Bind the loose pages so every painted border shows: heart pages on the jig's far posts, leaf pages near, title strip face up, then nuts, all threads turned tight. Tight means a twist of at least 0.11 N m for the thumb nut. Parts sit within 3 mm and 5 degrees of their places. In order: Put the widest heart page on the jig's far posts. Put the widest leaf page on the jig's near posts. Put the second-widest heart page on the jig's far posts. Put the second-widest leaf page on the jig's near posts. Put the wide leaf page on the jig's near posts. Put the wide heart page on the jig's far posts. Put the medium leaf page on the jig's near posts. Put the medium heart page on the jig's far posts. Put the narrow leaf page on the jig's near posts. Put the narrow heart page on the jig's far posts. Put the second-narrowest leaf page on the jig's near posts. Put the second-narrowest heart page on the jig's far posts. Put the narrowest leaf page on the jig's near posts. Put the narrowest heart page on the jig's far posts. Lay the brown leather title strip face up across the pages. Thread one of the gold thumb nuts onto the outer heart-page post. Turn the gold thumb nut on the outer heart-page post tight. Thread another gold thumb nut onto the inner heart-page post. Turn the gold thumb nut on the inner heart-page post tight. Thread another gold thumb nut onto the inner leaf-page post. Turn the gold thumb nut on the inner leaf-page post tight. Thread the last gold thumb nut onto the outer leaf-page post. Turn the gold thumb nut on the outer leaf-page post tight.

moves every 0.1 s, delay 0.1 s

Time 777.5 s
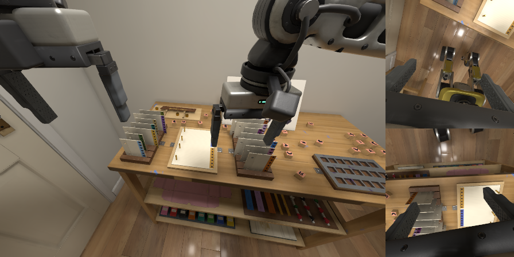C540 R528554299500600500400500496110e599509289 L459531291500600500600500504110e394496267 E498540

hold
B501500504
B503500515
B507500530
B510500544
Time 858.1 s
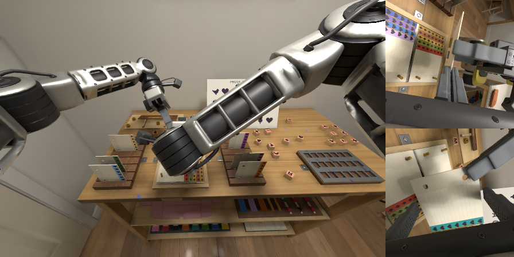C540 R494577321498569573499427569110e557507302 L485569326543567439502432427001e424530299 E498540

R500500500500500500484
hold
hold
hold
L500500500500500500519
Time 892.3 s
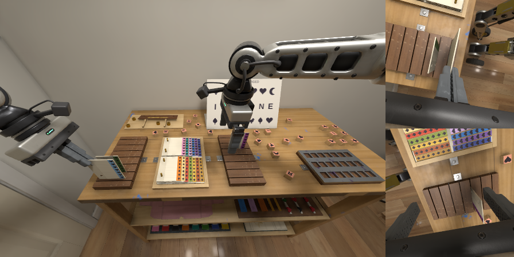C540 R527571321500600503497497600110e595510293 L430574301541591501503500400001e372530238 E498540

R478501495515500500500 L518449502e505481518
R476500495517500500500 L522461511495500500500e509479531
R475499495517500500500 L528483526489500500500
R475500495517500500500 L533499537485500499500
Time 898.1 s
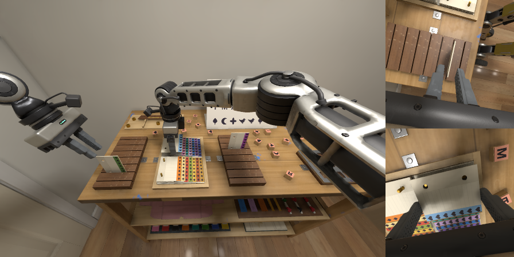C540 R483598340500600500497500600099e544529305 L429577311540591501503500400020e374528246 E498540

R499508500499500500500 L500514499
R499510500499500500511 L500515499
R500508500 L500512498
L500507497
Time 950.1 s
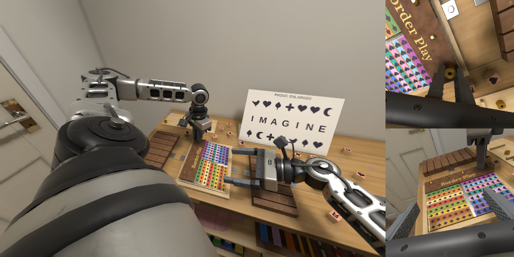C538 R531588314414534539541500591110e588565222 L506600354500600500448500585017e437534340 E557538

L500500500500511500500
hold
hold
L500500501500500500510
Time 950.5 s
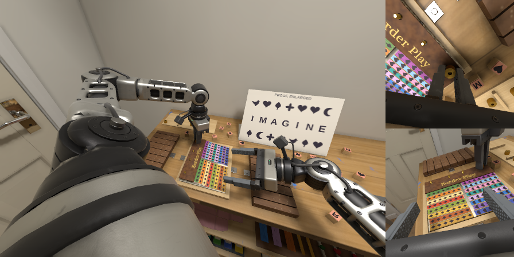C538 R531588314414534539541500591110e588565222 L506600354500600500465500594017e437534340 E557538

L500500501500500500509
L500500500
hold
L500500500500496500500
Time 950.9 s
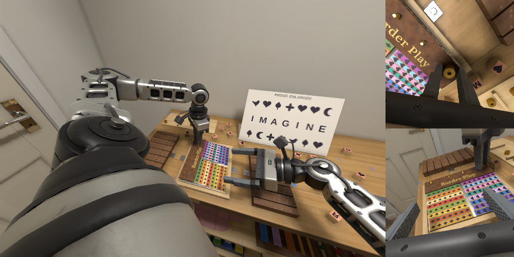C538 R531588314414534539541500591110e588565222 L506600354500600500465500594026e437534340 E557538

L500500500500477500500
L500500500500456500500
L500500500500447500500
L500500500500445500500
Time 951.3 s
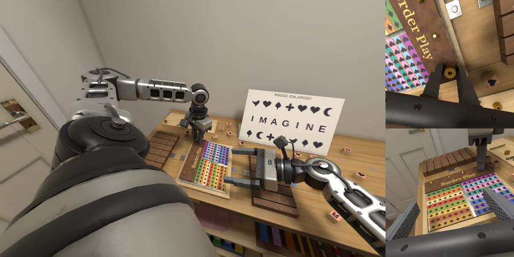C538 R531588314414534539541500591110e588565222 L506600354500600500428500569026e437534340 E557538

L500500500500445500500
L500500500500445500500
L500500500500445500500
L500500500500445500500
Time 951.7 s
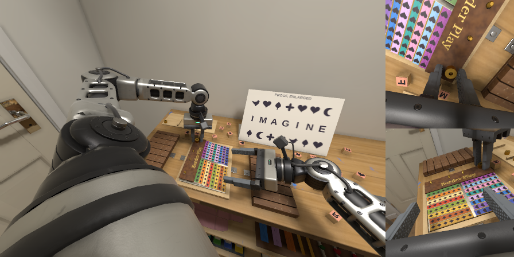C538 R531588314414534539541500591110e588565222 L506600354500600500400500493026e437534340 E557538

L500500500500445500500
L500500500500445500500
L500500500500445500500
L500500500500445500500
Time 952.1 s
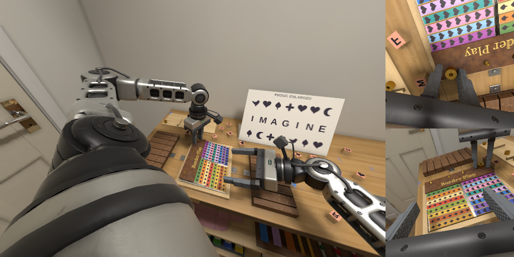C538 R531588314414534539541500591110e588565222 L506600354500600500431500428026e437534340 E557538

L500500500500445500500
L500500500500445500500
L500500500500445500500
L500500500500446500500
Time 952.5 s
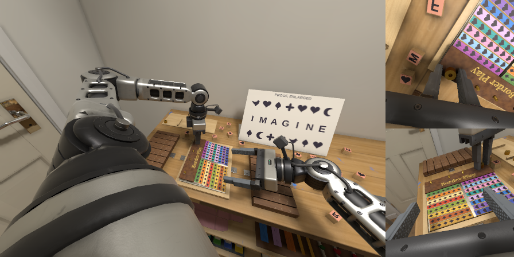C538 R531588314414534539541500591110e588565222 L506600354500600500517500402026e436534340 E557538

L500500500500446500500
L500500500500445500500
L500500500500445500500
L500500500500445500500
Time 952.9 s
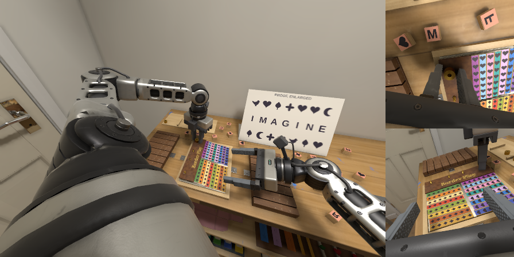C538 R531588314414534539541500591110e588565222 L506600354500600500584500446026e437534340 E557538

L500500500500445500500
L500500500500445500500
L500500500500445500500
L500500500500445499500
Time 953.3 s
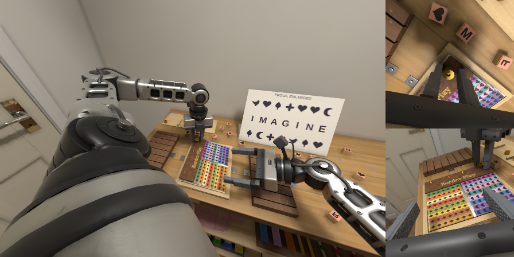C538 R531588314414534539541500591110e588565222 L506600354500600500596500527026e437534340 E557538

L500500500500445499500
L500500499500445500500
L500500500500445500500
L500500500500449500500
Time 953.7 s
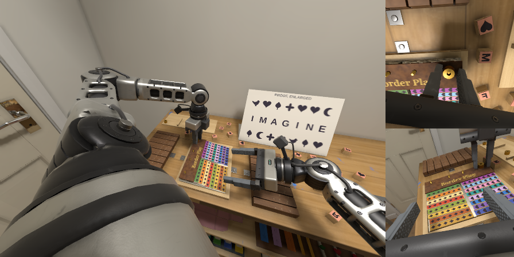C538 R531588314414534539541500591110e588565222 L506600354500600500545500590026e437534340 E557538

L500500500500468500500
hold
hold
hold
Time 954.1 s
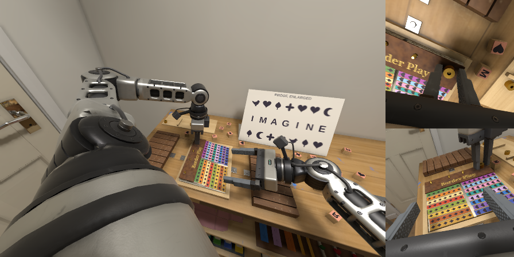C538 R531588314414534539541500591110e588565222 L506600354500600500507500600026e437534340 E557538

L500500500500500500486
hold
hold
hold
L500500501500513500500
